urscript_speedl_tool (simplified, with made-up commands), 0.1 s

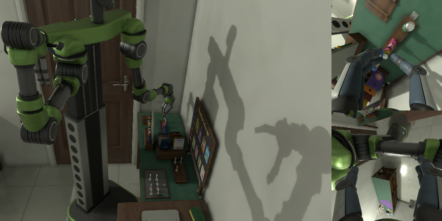R -393 462 908, 1 90 43, 8 42 -90, 126, tips 0 -75 146, 12 74 147, -12 74 147. L 120 1275 1848, -19 97 -15, 78 25 58, 17, tips 0 17 145, 12 -17 147, -12 -16 147. Base. Camera 2165, 5 56 82, 100 -9 0

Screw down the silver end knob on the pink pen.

right: speedl(in_tool([0.000, 0.000, 0.000, 0.00, 0.00, 0.00]), a=5)
right: rq_move(0)
right: set_thumb([0.000, 0.000, 0.000])
right: set_index([0.000, 0.000, 0.000])
right: set_middle([0.000, 0.000, 0.000])
left: speedl(in_tool([0.000, 0.000, 0.000, 0.00, 0.00, 0.00]), a=5)
left: rq_move(220)
left: set_thumb([0.000, 0.000, 0.000])
left: set_index([0.000, 0.000, 0.000])
left: set_middle([0.000, 0.000, 0.000])
set_base([0.000, 0.000, 0.00])
